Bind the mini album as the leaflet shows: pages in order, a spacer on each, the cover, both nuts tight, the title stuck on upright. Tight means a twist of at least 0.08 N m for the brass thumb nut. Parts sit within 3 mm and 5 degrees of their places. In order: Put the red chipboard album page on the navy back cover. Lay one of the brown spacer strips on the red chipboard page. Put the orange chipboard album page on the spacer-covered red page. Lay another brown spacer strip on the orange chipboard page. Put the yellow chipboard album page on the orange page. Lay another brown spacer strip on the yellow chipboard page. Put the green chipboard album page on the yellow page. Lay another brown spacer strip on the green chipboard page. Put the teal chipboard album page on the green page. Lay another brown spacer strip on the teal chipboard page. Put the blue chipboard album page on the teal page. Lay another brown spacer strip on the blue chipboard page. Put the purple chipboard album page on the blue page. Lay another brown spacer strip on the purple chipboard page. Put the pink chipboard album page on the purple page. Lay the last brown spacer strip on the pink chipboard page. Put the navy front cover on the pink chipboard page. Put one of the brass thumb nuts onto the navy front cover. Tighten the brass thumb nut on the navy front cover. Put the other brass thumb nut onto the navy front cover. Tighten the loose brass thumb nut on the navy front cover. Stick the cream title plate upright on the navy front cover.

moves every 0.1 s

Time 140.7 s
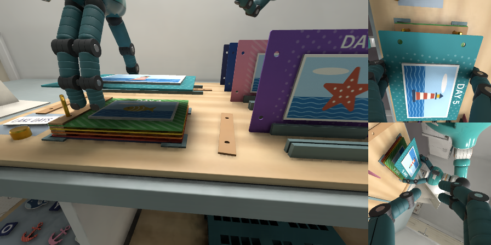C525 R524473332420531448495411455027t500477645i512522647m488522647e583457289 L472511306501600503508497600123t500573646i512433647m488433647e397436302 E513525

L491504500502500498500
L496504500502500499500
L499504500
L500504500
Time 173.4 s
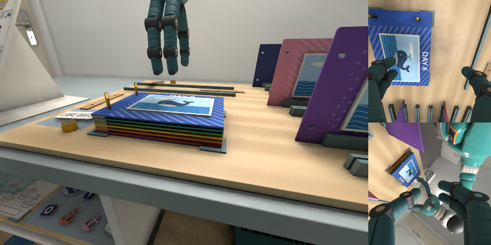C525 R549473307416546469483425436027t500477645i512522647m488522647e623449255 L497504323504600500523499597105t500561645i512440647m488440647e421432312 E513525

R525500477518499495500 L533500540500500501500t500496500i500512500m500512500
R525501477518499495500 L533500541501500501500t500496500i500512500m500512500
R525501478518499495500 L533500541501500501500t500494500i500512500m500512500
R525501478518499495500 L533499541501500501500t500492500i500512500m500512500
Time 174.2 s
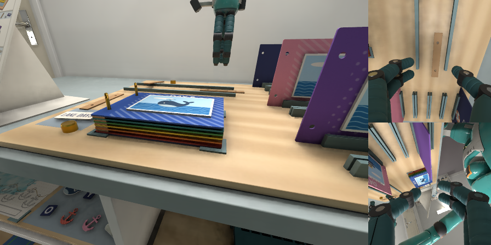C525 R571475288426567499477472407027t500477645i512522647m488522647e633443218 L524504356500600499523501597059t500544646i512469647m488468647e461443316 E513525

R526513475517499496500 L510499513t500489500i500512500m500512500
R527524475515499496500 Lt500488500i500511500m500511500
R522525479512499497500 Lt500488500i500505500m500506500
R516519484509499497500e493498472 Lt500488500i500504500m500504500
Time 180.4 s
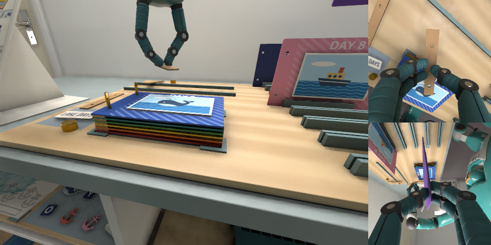C525 R574461281431570516477500403000t500493644i512506646m488506646e632439202 L487503330500600500595500532003t500510646i512490647m488490646e414436311 E513525

L480500485499518500500
L479500485499518500500
L480499485500518500500
L480500484500518500500
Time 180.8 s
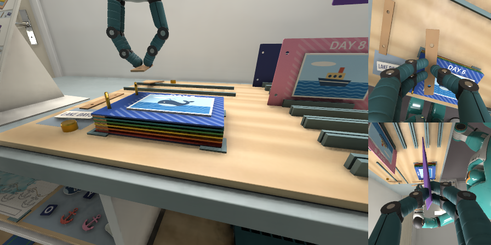C525 R574461281431570516477500403000t500493644i512506646m488506646e632439202 L478503323500600500600500505003t500510646i512490647m488490646e404437307 E513525

L480500485499518501500
L480500486499517501500
L484502488500514500500
L491505492500508500500
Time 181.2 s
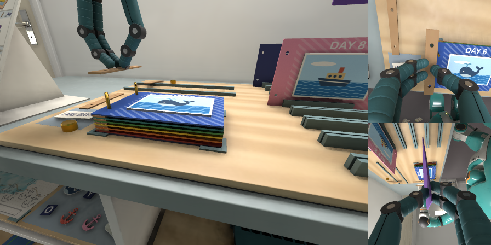C525 R574461281431570516477500403000t500493644i512506646m488506646e632439202 L470503317500600500598500480003t500510646i512490647m488490646e396438302 E513525

L496507497499504500500
L499507500
L500504500500500500500
hold
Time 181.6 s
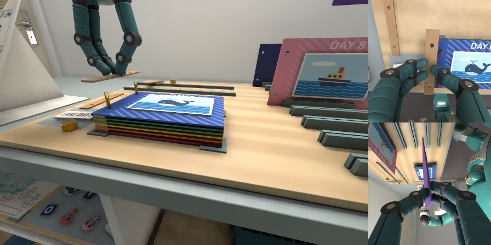C525 R574461281431570516477500403000t500493644i512506646m488506646e632439202 L469506316500600499597500476003t500510646i512490647m488490646e395439302 E513525

L500500500
hold
hold
L504502494e503496501
L509504487
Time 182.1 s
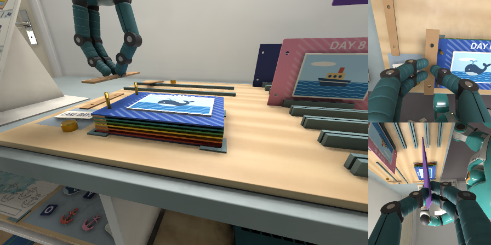C525 R574461281431570516477500403000t500493644i512506646m488506646e632439202 L470506315500600499597500477003t500510646i512490647m488490646e396439302 E513525

L510504486501500500500
L508503489
L505503494
L502503498
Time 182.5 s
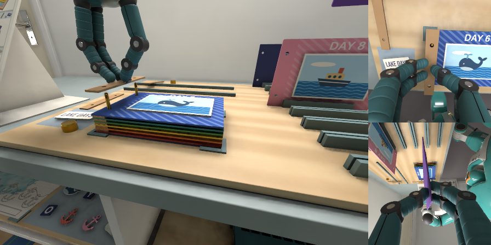C525 R574461281431570516477500403000t500493644i512506646m488506646e632439202 L473508311500600501597500477003t500510646i512490647m488490646e398438304 E513525

L500505500
L500506500
L500508500
L500508500
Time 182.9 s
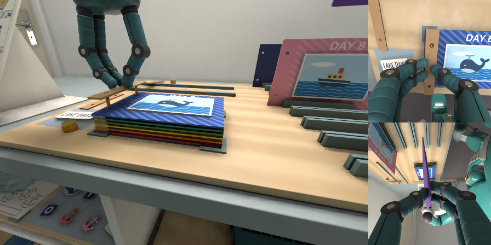C525 R574461281431570516477500403000t500493644i512506646m488506646e632439202 L473510311500600500597500477003t500510646i512490647m488490646e399439304 E513525

L500506500
hold
hold
hold
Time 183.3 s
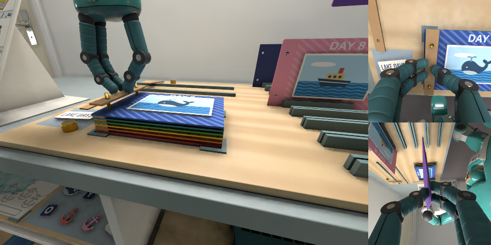C525 R574461281431570516477500403000t500493644i512506646m488506646e632439202 L473512311500600500597500477003t500510646i512490647m488490646e399440305 E513525

L500505500
L500510500
L500509500
hold
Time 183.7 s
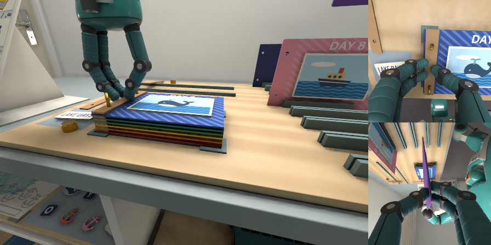C525 R574461281431570516477500403000t500493644i512506646m488506646e632439202 L473515311500600500597500477003t500510646i512490647m488490646e399441305 E513525

hold
hold
R495501503496500501500 Lt500499500i500499501m500498501
R489502507492500502500 L500498500t500527506i500472505m500472505
R482503511487500503500 L500493501t500560502i500445502m500445502
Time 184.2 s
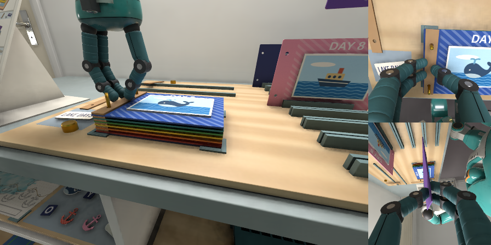C525 R571462282430570512477494403000t500493644i512506646m488506646e632440207 L473514311500600500597500477014t500515648i512484649m488483649e399441305 E513525

R477504513484501504500 L500485501t500563496i500439496m500439496
R475505514482501505500 L503470500500499499500t500553490m500455491
R476505514482501505500i500485492m500486493e497503541 L503457499500497500500t500531489i500476492e499482493
R475505514482501505500t500520489i500483491m500484492 L502450498499493499500t500513494e499478490
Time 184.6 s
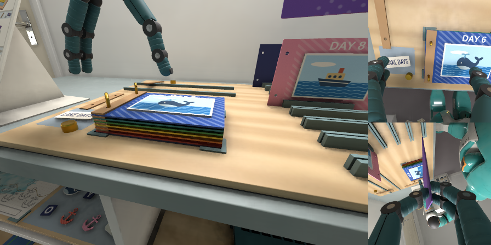C525 R561464288425566495478468408000t500493644i512506646m488506646e632442224 L473502311500600501598500479126t500579643i512424646m488423645e398437303 E513525

R474504514482501505500t500522487i500481490m500482491 L503448498499490498500t500504498i500495497e499479490
R474505514482501505500t500520489i500483492m500484492 L504447499499488498500t500501499
R475506514482501505500t500518491i500485493m500486494 L504449499499487498500
R476505514482501505500t500520488i500483491m500484492 L504454499499486497500t500499500
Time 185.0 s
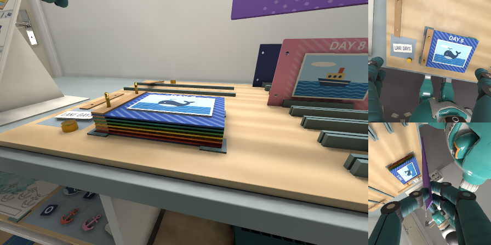C525 R550465294421557479480443421000t500493644i512506646m488506646e629444241 L475480310503600500600497496126t500583641i512419643m488420643e398428299 E513525

R475506514482502505500t500522487i500481490m500482491 L504461499499485497500
R474508514482502505500t500524486m500481490 L503476499499484497500
R475510514482501505500t500523486i500480489 L502491499498483497500e498494495
R475511514482501505500 L502498499499482497500
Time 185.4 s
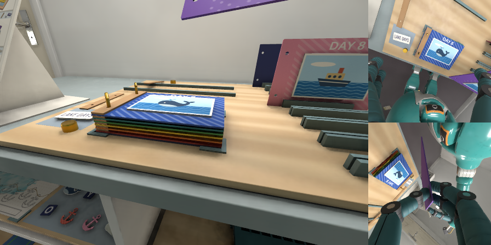C525 R539468300416543466484422440000t500493644i512506646m488506646e623449255 L476468310508600500598492520126t500582641i512419643m488420643e398425297 E513525

R475511513482501506500t500521488i500482491m500483491 L502500499499482497500
R475511513482501506500t500523486i500480489m500481490 L503500499499482497500
R474512513482502505500 L502500499499482497500
R474512513482502505500t500521488i500482491m500483491 L502501499499482497500
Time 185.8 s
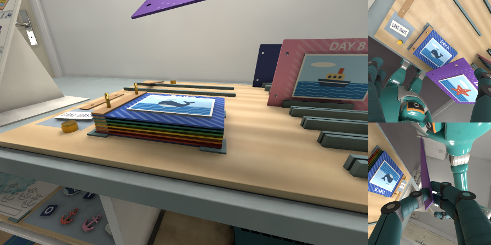C525 R528473305413526458490407464000t500493644i512506646m488506646e616457266 L477468309512599501588489546126t500582641i512419643m488420643e397424296 E513525

R475511513482501505500t500518490i500484492m500485492e480516523 L502501499499482496500
R475511513482501505500t500521488i500482491m500483491 L502500499499482496500
R475511512483501505500t500516491i500486493m500487493 L502500499499482497500
R480510510486501504500 L502500499499483497500
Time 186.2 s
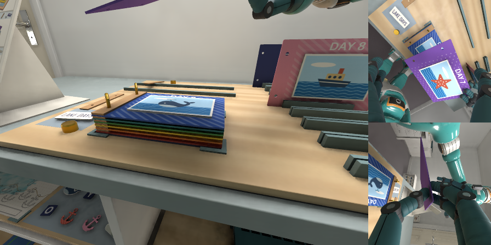C525 R517478311411507454497401490000t500493644i512506646m488506646e608465275 L478469309517599504571485568126t500582641i512419643m488420643e395425294 E513525

R486506507490501503500 L503500499499483497500e497497495
R493503503495501501500m500487494 L503503499499482497500
R498501501 L504507498499482497500
R500499500 L505510498499482496500
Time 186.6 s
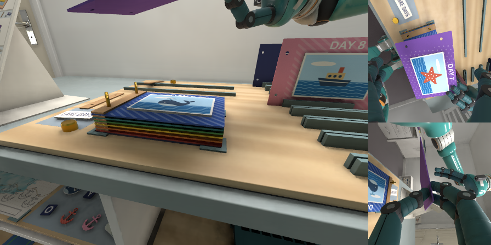C525 R513479313411501455500400500000t500493644i512506646m488506646e604468278 L480470309520598508550483585126t500582641i512419643m488420643e394424293 E513525

L506511498499483496500
L504509498499486498500
L503506498499490499500
R500500500499500501500 L502503499500495499500
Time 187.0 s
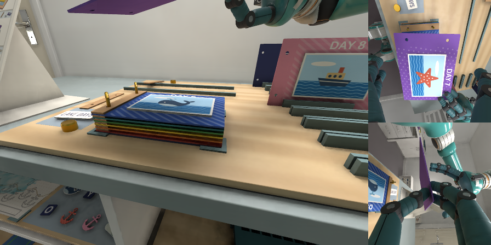C525 R513479313411501455499400500000t500493644i512506646m488506646e605468278 L482473308522597511530483594126t500582641i512419643m488420643e394424293 E513525

hold
R500500500500500500500
hold
L500501500
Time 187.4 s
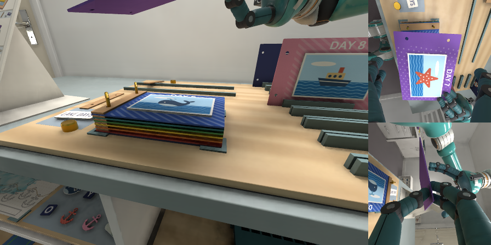C525 R513479313411500455500400500000t500493644i512506646m488506646e605468278 L482474308522597511529482594126t500582641i512419643m488420643e394424293 E513525

L502507500
L504514500499500501500
L505522500498500502500e507501507
L506527500e508502508
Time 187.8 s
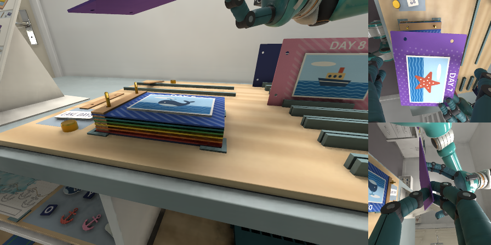C525 R513479313411500455500400500000t500493644i512506646m488506646e605468277 L483480308520597510529484594126t500582641i512419643m488420643e396425295 E513525

L505522501499500501500e506503507
L503514501
L501507500
hold
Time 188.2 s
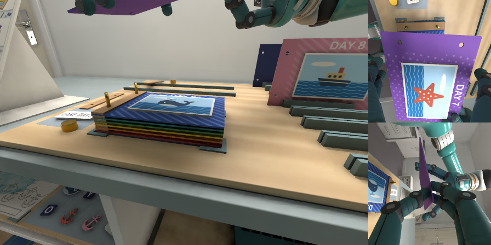C525 R513479313411500455500400500000t500493644i512506646m488506646e605468277 L485487308519598509529486595126t500582641i512419643m488420643e398426297 E513525

hold
hold
Lt500496503i500505503m500506503
hold
Lt500495503i500505503
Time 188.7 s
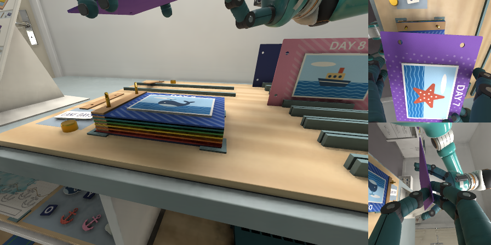C525 R513479313411500455500400500000t500493644i512506646m488506646e605468278 L485487308519598509529485594126t500580643i512422645m488423645e398426297 E513525

Lt500496503i500506502m500505502
Lt500496502i500506501m500504501
Lt500496501m500506501
Lt500495500i500505500m500505500
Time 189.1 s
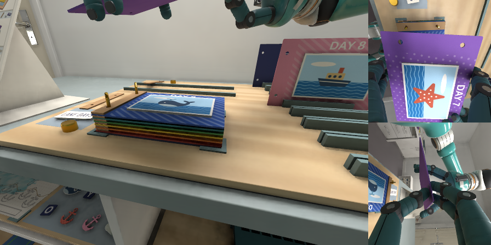C525 R513479313411500455500400500000t500493644i512506646m488506646e605468278 L485487308519598509529485594126t500575646i512429646m488429647e398426297 E513525

Lt500501500i500501500m500499500
Lt500497501i500503501m500502501
Lt500492503i500506502m500506502
Lt500487504i500509503m500509503
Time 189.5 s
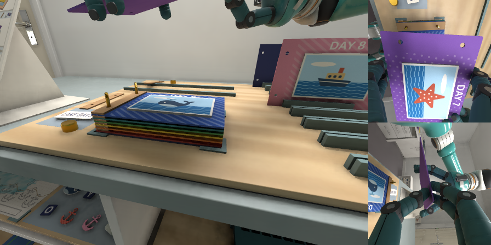C525 R513479313411500455500400500000t500493644i512506646m488506646e605468277 L485487308520598509529485594125t500572646i512431647m488430647e398426297 E513525

Lt500489504i500509503
Lt500489503i500510502m500509502
Lm500510502
Lm500509502
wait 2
Rt500508497i500492497m500493497
Rt500501500i500499500m500499500
Rt500499500i500501500m500501500 L501500501
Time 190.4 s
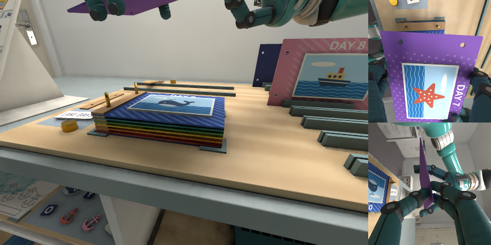C525 R513479313411500455500400500000t500491645i512507647m488507647e605468277 L485487308519598509529485594123t500572646i512432646m488431647e398426297 E513525

Rt500498500i500503500m500503500
Rt500496499i500503499m500504499
Rt500491500i500509500m500509500 L500500500
Rt500487500i500513500m500513500
